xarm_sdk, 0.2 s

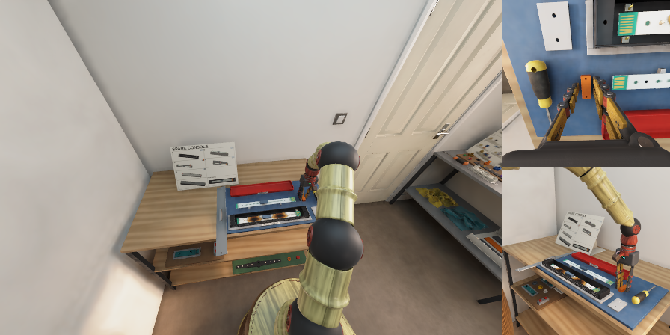R 554 -412 35, 0 0 -100, 24 97 0, 32. Camera 56 154 901, 68 -28 -67, -38 -93 0
arm.set_servo_cartesian([554.1, -411.8, 35.4, 179.8, -0.2, 165.9])
arm.set_gripper_position(206)

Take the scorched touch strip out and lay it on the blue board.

arm.set_servo_cartesian([553.8, -411.8, 46.1, 179.8, -0.2, 165.9])
